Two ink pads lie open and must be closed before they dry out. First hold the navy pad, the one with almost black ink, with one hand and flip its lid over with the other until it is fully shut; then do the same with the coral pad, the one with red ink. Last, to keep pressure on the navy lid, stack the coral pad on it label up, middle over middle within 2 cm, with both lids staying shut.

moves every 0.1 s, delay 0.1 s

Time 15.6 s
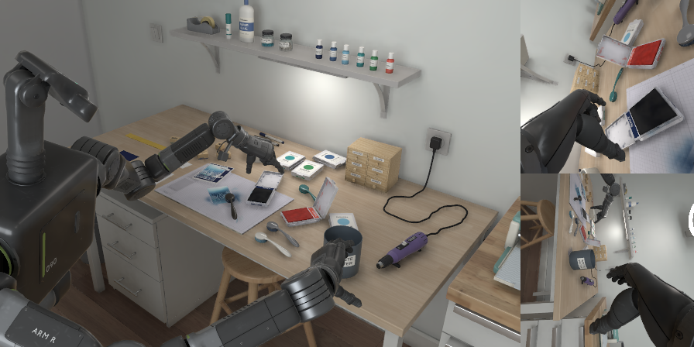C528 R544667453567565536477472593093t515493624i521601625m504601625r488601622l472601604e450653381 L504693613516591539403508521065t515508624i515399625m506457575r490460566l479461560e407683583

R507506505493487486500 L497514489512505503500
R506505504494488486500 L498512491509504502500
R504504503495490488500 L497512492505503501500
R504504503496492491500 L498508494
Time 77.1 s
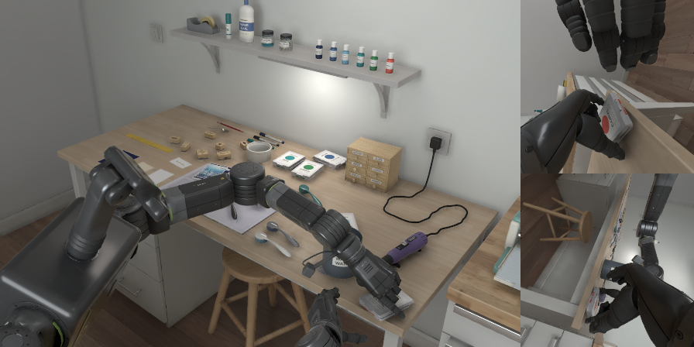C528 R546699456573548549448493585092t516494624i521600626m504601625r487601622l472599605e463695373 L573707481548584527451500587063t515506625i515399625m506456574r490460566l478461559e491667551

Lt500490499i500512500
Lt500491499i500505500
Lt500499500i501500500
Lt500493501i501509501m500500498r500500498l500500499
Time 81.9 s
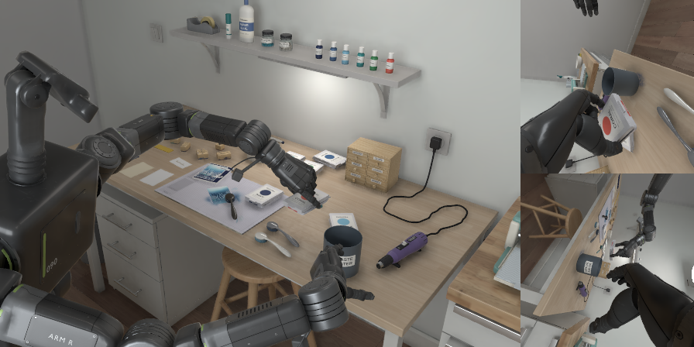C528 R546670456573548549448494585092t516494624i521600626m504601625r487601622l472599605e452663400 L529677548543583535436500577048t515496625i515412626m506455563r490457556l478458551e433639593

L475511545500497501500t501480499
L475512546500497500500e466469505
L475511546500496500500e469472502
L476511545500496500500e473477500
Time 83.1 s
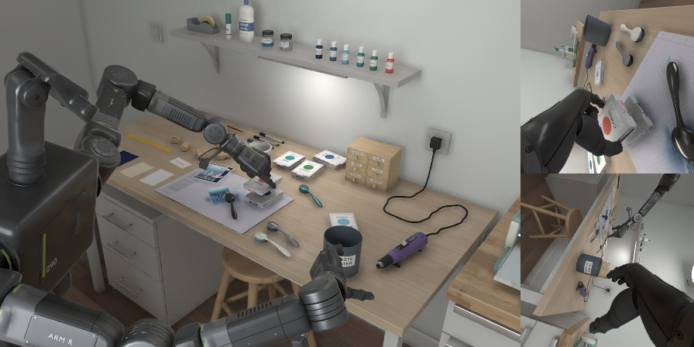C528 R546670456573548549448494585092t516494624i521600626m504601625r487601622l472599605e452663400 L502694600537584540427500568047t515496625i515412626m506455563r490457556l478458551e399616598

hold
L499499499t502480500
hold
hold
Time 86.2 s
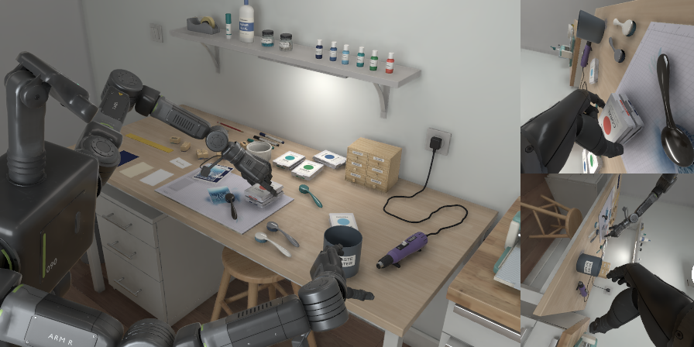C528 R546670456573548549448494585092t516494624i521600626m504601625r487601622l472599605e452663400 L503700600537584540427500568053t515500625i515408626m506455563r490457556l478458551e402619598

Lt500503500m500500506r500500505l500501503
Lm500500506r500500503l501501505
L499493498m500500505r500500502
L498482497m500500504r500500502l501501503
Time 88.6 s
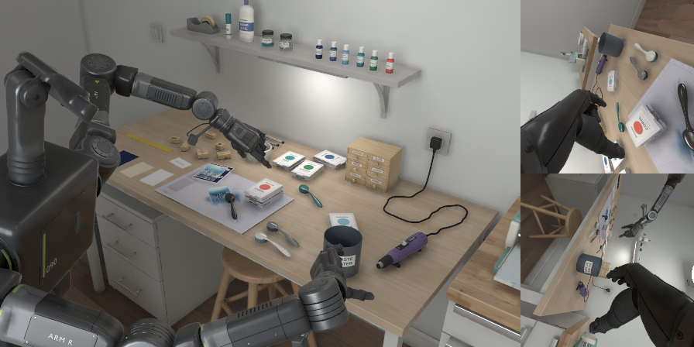C528 R546670456573548549448494585092t516494624i521600626m504601625r487601622l472599605e452663401 L496671593537584540427500568060t515505625i515402626m506456574r490460566l478461559e388606594

done
